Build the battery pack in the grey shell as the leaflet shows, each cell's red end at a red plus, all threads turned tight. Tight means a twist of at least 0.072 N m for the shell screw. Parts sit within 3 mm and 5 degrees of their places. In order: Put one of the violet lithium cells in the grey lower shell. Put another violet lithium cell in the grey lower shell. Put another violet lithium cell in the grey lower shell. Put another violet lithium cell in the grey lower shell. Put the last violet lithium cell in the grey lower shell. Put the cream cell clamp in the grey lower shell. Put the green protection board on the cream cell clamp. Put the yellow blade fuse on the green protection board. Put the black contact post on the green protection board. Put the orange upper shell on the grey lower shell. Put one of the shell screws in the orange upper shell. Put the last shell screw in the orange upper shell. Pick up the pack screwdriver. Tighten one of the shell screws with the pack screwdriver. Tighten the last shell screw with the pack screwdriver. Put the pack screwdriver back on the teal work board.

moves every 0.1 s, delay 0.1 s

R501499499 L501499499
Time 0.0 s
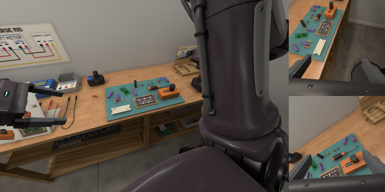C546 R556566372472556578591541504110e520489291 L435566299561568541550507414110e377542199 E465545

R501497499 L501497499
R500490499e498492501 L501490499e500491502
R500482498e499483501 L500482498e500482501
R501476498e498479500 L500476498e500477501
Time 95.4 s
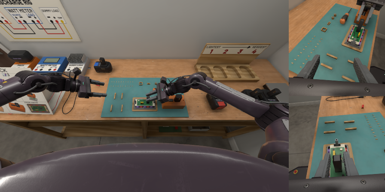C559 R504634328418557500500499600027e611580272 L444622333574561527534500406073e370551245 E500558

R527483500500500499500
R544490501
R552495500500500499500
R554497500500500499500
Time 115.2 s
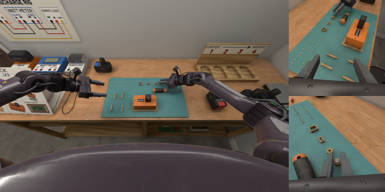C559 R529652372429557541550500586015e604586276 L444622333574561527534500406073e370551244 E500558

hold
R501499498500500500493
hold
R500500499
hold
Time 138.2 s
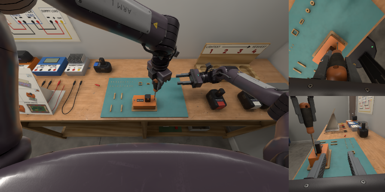C559 R549622351401511500500500600046e611570276 L515606327500600500562500422032e455501289 E500558

L499499497500452500500
L499499498500451500500
L499499499500450500500e497513509
L499499498500450500500
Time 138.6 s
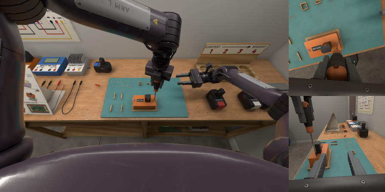C559 R549621351401511500500500600046e612570276 L515606327500600500598500483032e452506294 E500558

L499499498501451500500
L499499498501450500500
L499499498500450500500
L499500499500450500500e499513507
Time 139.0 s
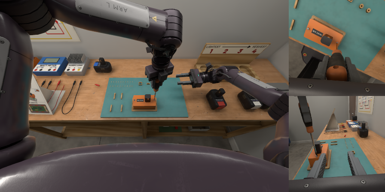C559 R549621351401511500500500600046e612570276 L515605327500600501583500555032e449512298 E500558

L499500499500450500500
L500499498500450500500e502505502
L500499498500451500500e503501500
L499499499501451500500e503499499
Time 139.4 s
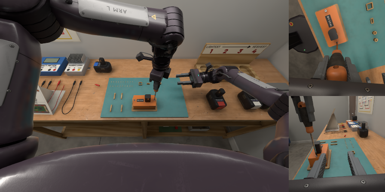C559 R549621351401511500500500600046e612570276 L515606327499600500523500597032e449515299 E500558

L499499499501450500500e502502501
L499500499500452499500e503502501
L499503499500464499500
L498505499500478500500
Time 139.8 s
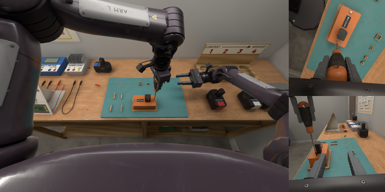C559 R549621351401511500500500600046e612570276 L515606327500600500453499588032e448515299 E500558

L499503499
L499502499500505500500
L499502498500526500500e505494496
L498502498500544500500
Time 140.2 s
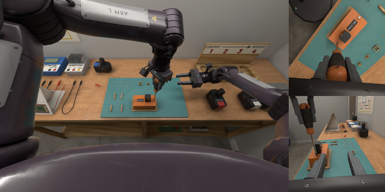C559 R549621351401511500500500600046e612570276 L516607327500600500449500586032e449515299 E500558

L498502498500552500500
L498502498500554500500
L498502498500554500500
L498502498500554500500
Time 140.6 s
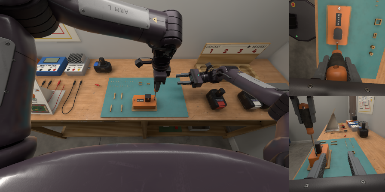C559 R549621351401511500500500600046e612570276 L515607327500600500522500597032e451510296 E500558

L498502498500554500500
L498502498500554500500
L498502498501554500500e511487490
L498502498501554500500
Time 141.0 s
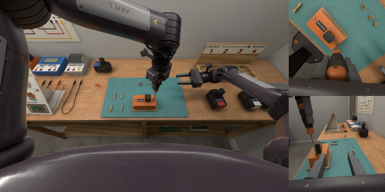C559 R549621351401511500500500600046e612570276 L515607327500600500585500552032e453504292 E500558

L498502499500553500500
L499502499500554500500
L499502499500554500500e508497496
L499502499500554500500e504501500
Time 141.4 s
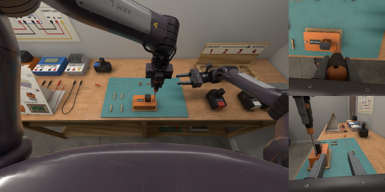C559 R549621351401511500500500600046e612570276 L515607327500600500597500476032e457500289 E500558

L498502499500554500500e502503502
L498502499500554500500e502503501
L499502499500554500500e502503502
L499502499500553500500e503503502
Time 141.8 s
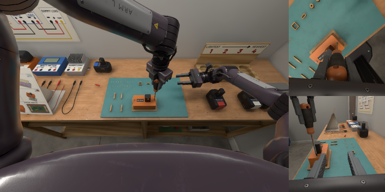C559 R549621351401511500500500600046e611570276 L515607328500600500551500414032e457500289 E500558

L499502499500553500500e502504503
L499502499500554500500e502503502
L499502499500554500500e503502501
L499502499500554500500e502503502
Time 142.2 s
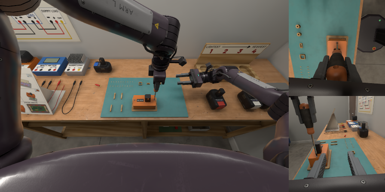C559 R549621351401511500500500600046e611570276 L515607328499600500474500403032e457500289 E500558

L499502499500554500500e502503502
L499502499500550500500e504502500
L499502499500531500500
L499502498500512500500
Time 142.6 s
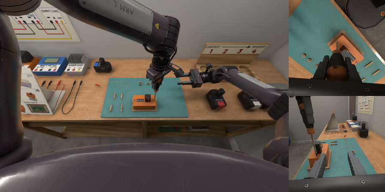C559 R549621351401511500500500600046e612570276 L515607328499600500416500445032e457500288 E500558

hold
hold
L498498499500497499500
L498496499500489499500
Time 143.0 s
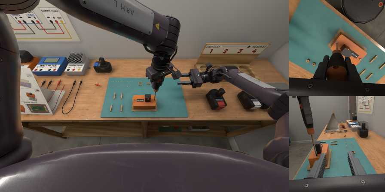C559 R549621351401511500500500600046e612570276 L515607328499600500415499448032e457500288 E500558

L498495499500471500500
L499497498500455500500
L498499498501447500500
L498499499501445500500
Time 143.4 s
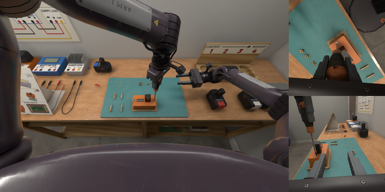C559 R549621351401511500500500600046e612570276 L515606328500600500451500413032e453503292 E500558

L498499498500445500500
L498499498500445500500
L498499498500445500500
L499500498500445500500
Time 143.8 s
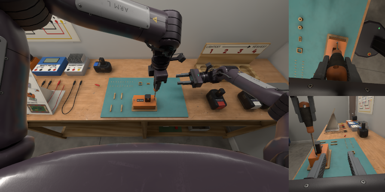C559 R549621351401511500500500600046e612570276 L515606327499600500532500405032e450510296 E500558

L499500498501445500500
L499499498501445500500e498513507
L499499498500445499500e501504502
L499499498500445499500e502502501
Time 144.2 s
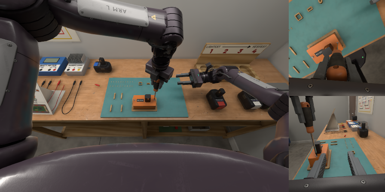C559 R549621351401511500500500600046e612570276 L515606327500600500592500460032e448515299 E500558

L499499498500445500500e503502501
L499499498500445500500e504501500
L499499498500445500500e503503501
L500499498500445500500e504501500
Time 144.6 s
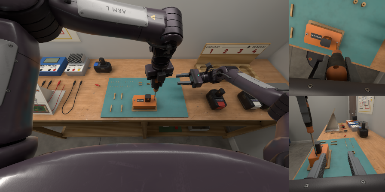C559 R549621351401511500500500600046e612570276 L515606327500600500591500541032e448515299 E500558

L499499498500445500500e504501500
L499499499501445500500e503501500
L500500499501445500500e504501500
L499499499500445500500e504502501
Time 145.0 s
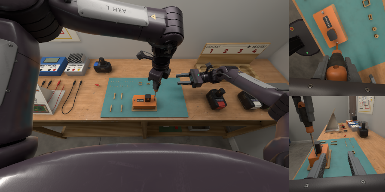C559 R549621351401511500500500600046e612570276 L515606327500600501530500595032e449515299 E500558

L499499499500445500500e503501500
L499500499500447499500
L499503498500460500500
L498505499500476500500
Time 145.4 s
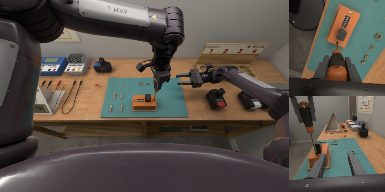C559 R549621351401511500500500600046e612570276 L515606327500600500453500588032e448517300 E500558

L499503499500492500500
L499502499500506500500
L499502498500526500500
L498502498500544500500
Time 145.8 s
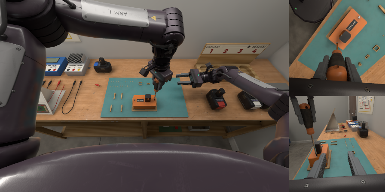C559 R549621351401511500500500600046e612570276 L516607327499600500450500586032e449518300 E500558

L498502498500552500500e506488494
L498502498500553500500
L498502498500554500500
L498502498500554500500e509487492
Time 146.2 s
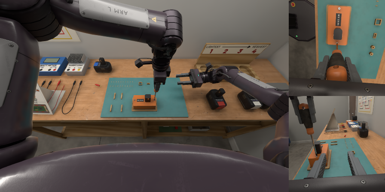C559 R549621351401511500500500600046e612570276 L515607327500600500522500598032e450512298 E500558

L498502498500554500500
L498502498500554500500
L498502498500554500500
L498502498500554500500e512488490
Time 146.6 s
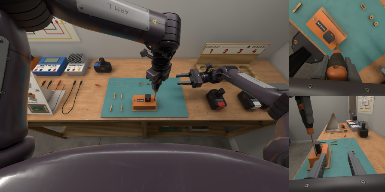C559 R549621351401511500500500600046e612570276 L515607327500600500585500553032e452506294 E500558

L498502499500554500500
L499502499500554500500
L499502499501554500500
L498502499501554500500e507497496
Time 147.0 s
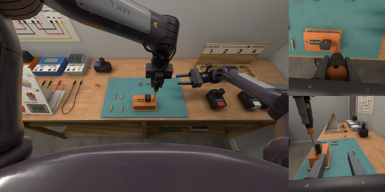C559 R549621351401511500500500600046e612570276 L515607328500600500597500476032e456501289 E500558

L498502499500553500500e504502500
L498502499500553500500e502504502
L499502499500554500500e501505504
L499502499500554500500e502504503
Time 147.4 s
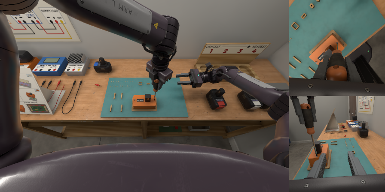C559 R549621351401511500500500600046e611570276 L515607328500600500551500414032e456500289 E500558

L499502499500554500500e504502501
L499502499500554500500e503502501
L499502499500554500500e503502501
L499502499500553500500e503502501
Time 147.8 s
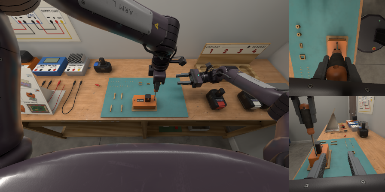C559 R549621351401511500500500600046e612570276 L515607328499600500474500403032e457501289 E500558

L499502499500553500500e502503502
L499502499500550500500
L499502499500532500500
L499502498501512500500
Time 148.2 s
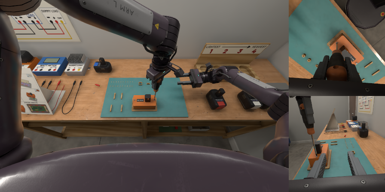C559 R549621351401511500500500600046e612570276 L515607328500600500417499445032e458500288 E500558

hold
hold
L498498499500497500500
L498496499500490500500
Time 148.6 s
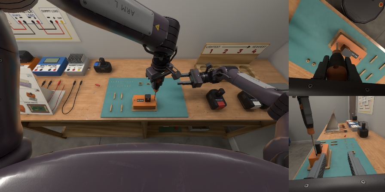C559 R549621351401511500500500600046e611570276 L515607328499600500415500448032e458499287 E500558

L498496499500472500500
L498497498501454500500
L498498498501447499500
L498499498500446499500
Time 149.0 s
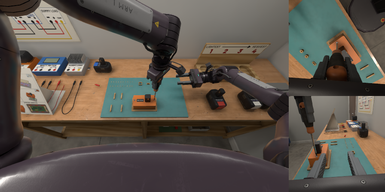C559 R549621351401511500500500600046e612570276 L515606327499600500451500413032e454503291 E500558

L498499499500445500500
L499499499500445500500
L499499498500445500500
L499500498500445500500
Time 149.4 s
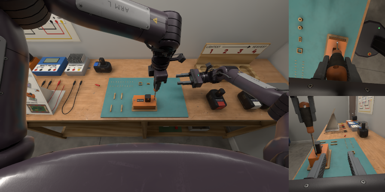C559 R549621351401511500500500600046e612570276 L515606327500600500532500405032e450509296 E500558

L498500498501445500500
L498499498501445500500
L499499498500445500500e500509504
L499499498500445500500e502505502
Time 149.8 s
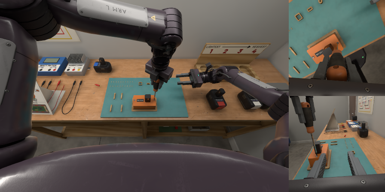C559 R549621351401511500500500600046e612570276 L515606327500600500592501460032e448515299 E500558

L500499498500445500500e503500500
L499499498500445500500e503500500
L499499498501444500500e503501500
L499499498501445500500e503501500
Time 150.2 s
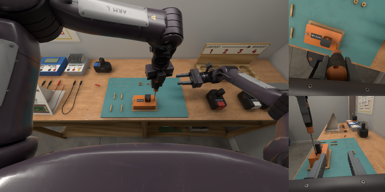C559 R549621351401511500500500600046e612570276 L515606327499600500591501541032e448515299 E500558

L499499498500445500500e503503501
L500499498500445499500e503501500
L500500499500445500500e503501500
L499499499500445500500e503501500
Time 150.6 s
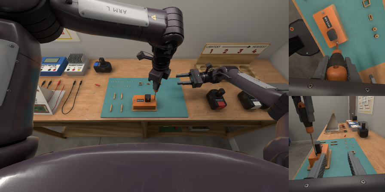C559 R549621351401511500500500600046e612570276 L515606327500600500530500595032e449515299 E500558

L499499499500445500500e503501500
L499500499500447500500e502502501
L499503499500460500500
L499505499500477500500
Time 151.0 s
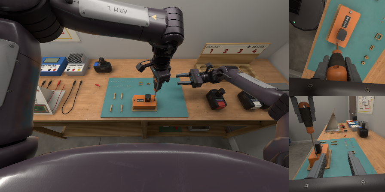C559 R549621351401511500500500600046e612570276 L515606327500600500453500589032e449516300 E500558

Le500510504
L498502498500505500500
L498502498500526500500
L498502498500544500500
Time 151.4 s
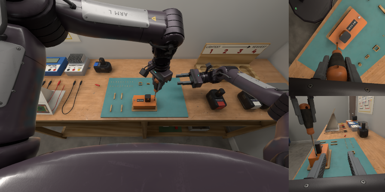C559 R549622351401511500500500600046e612570276 L515607327500600500449500586032e448517300 E500558

L498502498500552500500e506488493
L498502498500553500500
L498502498500554500500
L498502498500554500500e509487492
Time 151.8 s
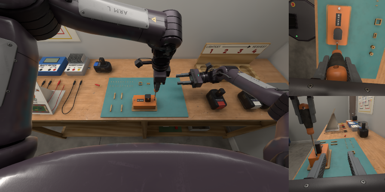C559 R549621351401511500500500600046e612570276 L515607327500600500522500598032e450511297 E500558

L498502498500554500500
L498502498501554500500
L498502498501554501500
L499502499500553501500e513488490
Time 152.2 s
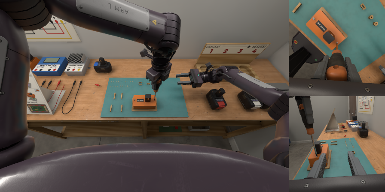C559 R549621351401511500500500600046e612570276 L515607327500600500585500552032e453505293 E500558

L498502499500553500500
L498502499500554500500
L498502499500554500500e509495494
L498502499500554500500e506500498
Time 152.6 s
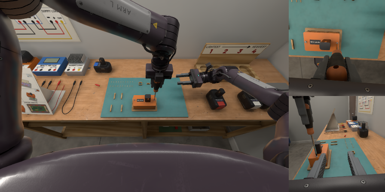C559 R549621351401511500500500600046e612570276 L515607328500600500597500476032e456501289 E500558

L499502499500554500500e505501500
L499502499500554500500e503503502
L499502499501554500500e502504502
L498502499500554500500e502504502
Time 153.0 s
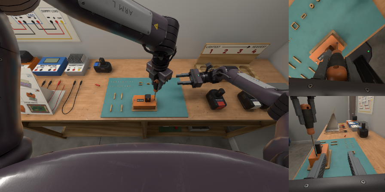C559 R549621351401511500500500600046e611570276 L515607328500600500551500414032e457501289 E500558

L499502499500553500500e502503502
L499502499500553500500e503502501
L499502499500554500500e503502501
L499502499500554500500e501504503
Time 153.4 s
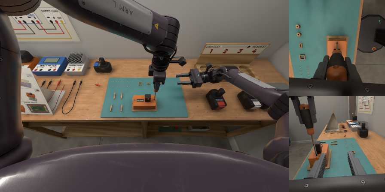C559 R549621351401511500500500600046e612570276 L515607328500600500475500403032e457500289 E500558

L499502499500554500500e502504503
L499502499500550500500e502503502
L499502499500532500500
hold
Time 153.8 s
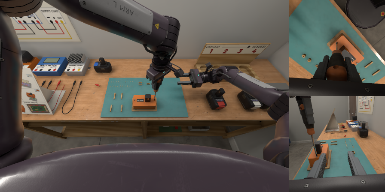C559 R549621351401511500500500600046e611570276 L515607328499600500417499445032e457501289 E500558

hold
hold
L498498498501497500500
L498496498501489500500
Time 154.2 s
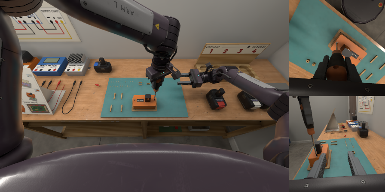C559 R549621351401511500500500600046e611570276 L515607328499600500415499448032e457501289 E500558

L498495499500472500500
L498497499500455499500
L498499499501447499500
L498499499500445500500
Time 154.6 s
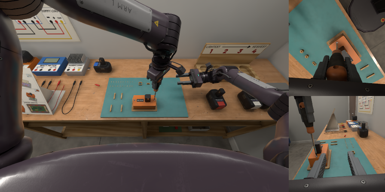C559 R549621351401511500500500600046e611570276 L515606328500600500451500413032e453504292 E500558

L499499498500445500500
L499499498500445500500
L499499498500445500500
L498500498501445500500
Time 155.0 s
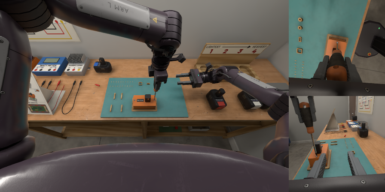C559 R549621351401511500500500600046e612570276 L515606328500600500532500405032e450511297 E500558

L498500498501445500500
L499499498500445500500e500509504
L499499498500445500500e502505502
L499499498501445500500e502500500
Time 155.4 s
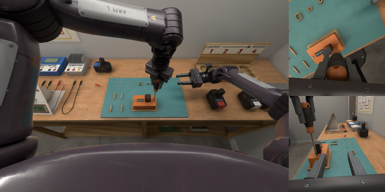C559 R549621351401511500500500600046e612570276 L515606327499600500592501460032e449515299 E500558

L499499498501445500500e502500500
L499499498500445499500e502501500
L499499498500444499500e503501500
L499499498500445500500e503502501
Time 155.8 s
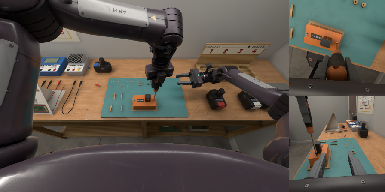C559 R549621351401511500500500600046e612570276 L515606327500600500591500542032e448515299 E500558

L500499498500445500500e504501500
L500500498500445500500e504503501
R499499498 L499499499500445500500e503502501
L499499499500445500500e503500500
